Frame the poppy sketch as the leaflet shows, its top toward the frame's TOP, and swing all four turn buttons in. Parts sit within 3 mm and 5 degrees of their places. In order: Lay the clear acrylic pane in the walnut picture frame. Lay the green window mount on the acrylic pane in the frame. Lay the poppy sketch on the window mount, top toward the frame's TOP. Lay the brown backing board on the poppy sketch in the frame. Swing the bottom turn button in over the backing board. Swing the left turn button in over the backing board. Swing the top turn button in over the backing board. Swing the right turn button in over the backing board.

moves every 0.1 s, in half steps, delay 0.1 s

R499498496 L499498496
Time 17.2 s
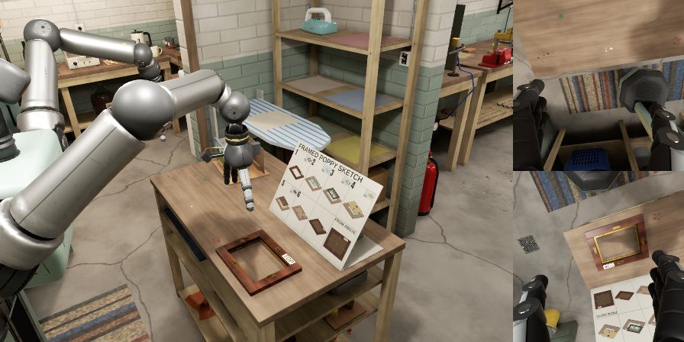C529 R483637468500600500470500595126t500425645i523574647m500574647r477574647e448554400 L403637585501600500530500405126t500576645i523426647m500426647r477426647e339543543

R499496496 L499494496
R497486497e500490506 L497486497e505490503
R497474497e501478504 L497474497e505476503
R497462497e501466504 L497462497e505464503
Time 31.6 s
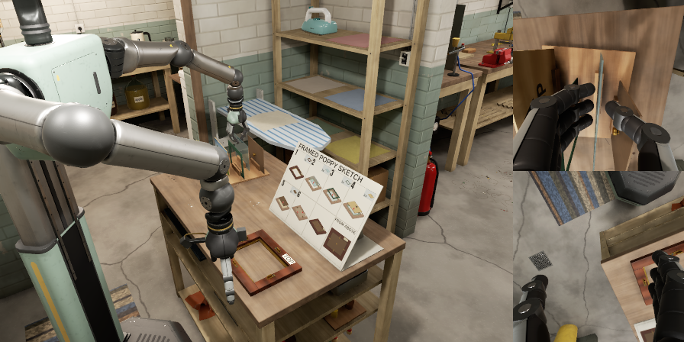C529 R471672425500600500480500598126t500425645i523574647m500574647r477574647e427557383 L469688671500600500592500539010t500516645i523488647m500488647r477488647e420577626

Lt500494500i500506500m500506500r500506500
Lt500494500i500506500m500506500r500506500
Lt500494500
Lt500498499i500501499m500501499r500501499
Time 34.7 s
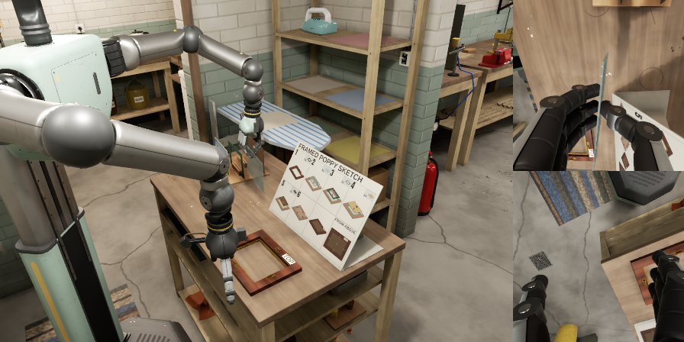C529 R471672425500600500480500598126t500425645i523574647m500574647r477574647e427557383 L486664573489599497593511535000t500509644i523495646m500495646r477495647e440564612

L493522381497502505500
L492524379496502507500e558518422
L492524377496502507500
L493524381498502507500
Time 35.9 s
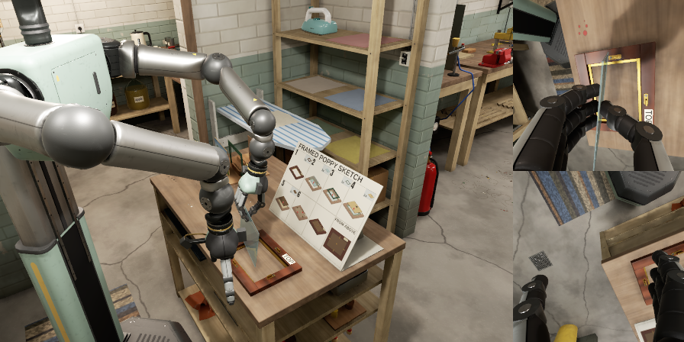C529 R471672424500600500480500598126t500425645i523574647m500574647r477574647e427557383 L483681498474596493592527528000t500509644i523495646m500495646r477495647e463579555

L497500484
L497500497
hold
L499498502
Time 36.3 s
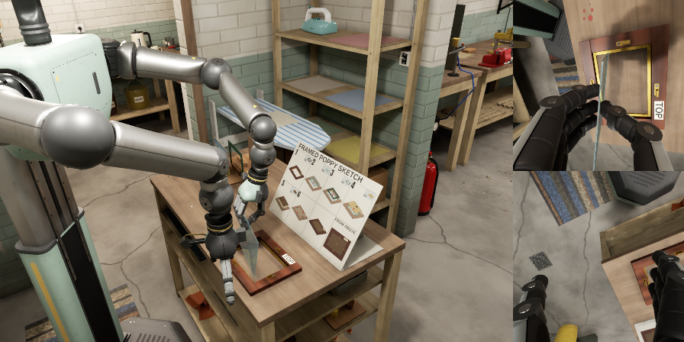C529 R471672425500600500480500598126t500425645i523574647m500574647r477574647e427557383 L483682494474596492592527529000t500509644i523495646m500495646r477495647e463580553

hold
hold
L499498504
hold
L497498505
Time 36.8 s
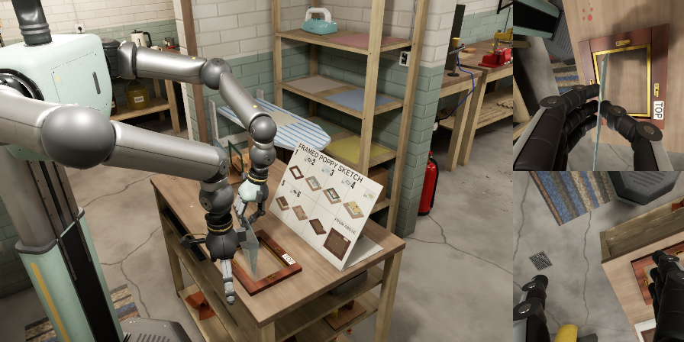C529 R471672424500600500480500598126t500425645i523574647m500574647r477574647e427557383 L483682494474596492592527529000t500509644i523495646m500495646r477495647e463580553

hold
hold
L498498501
L498504501499502498500
L497518503499502496500
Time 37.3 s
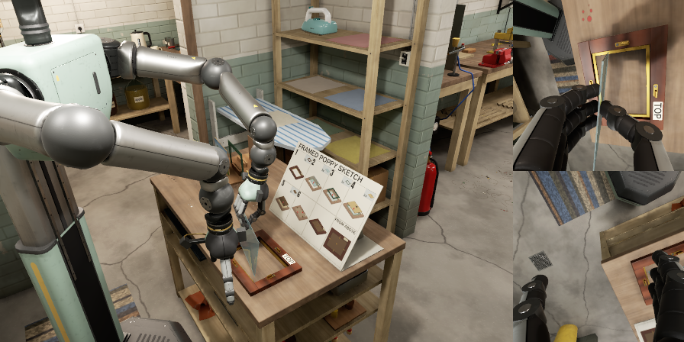C529 R471672425500600500480500598126t500425645i523574647m500574647r477574647e427557383 L483682494474596492592527528000t500509644i523495646m500495646r477495647e463580553

L492526502497498497500
L485524498498492499500
L477516492499484498500
L469506488500476500500
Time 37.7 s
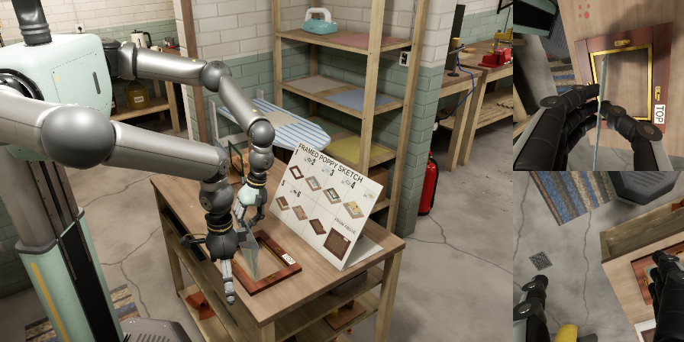C529 R471672425500600500480500598126t500425645i523574647m500574647r477574647e427557383 L481687494476597490591526531000t500509644i523495646m500495646r477495647e462584556

L467500489500474500500
L468498491500476500500
L475498495500482500500
L489498497
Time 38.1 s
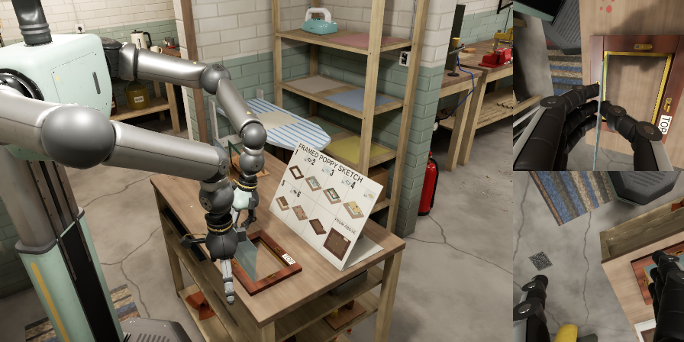C529 R471672425500600500480500598126t500425645i523574647m500574647r477574647e427557383 L475688491478597487584526547000t500509644i523495646m500495646r477495647e460586561

hold
L498498501
hold
L498498501498500501500t500491496i500505498m500505498r500506497
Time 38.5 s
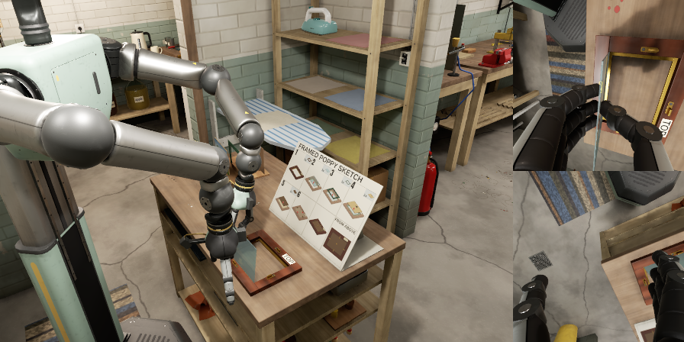C529 R471672424500600500480500598126t500425645i523574647m500574647r477574647e427557383 L475688491478597486583526549000t500509644i523495646m500495646r477495647e460586561

L499500502497500503500t500499500i500501500m500501500r500501500
L504502505497500505500t500501500i500499500m500499500r500499500
L509504508495500510500
L511508509493500512500t500501499i500499499m500499499r500499499
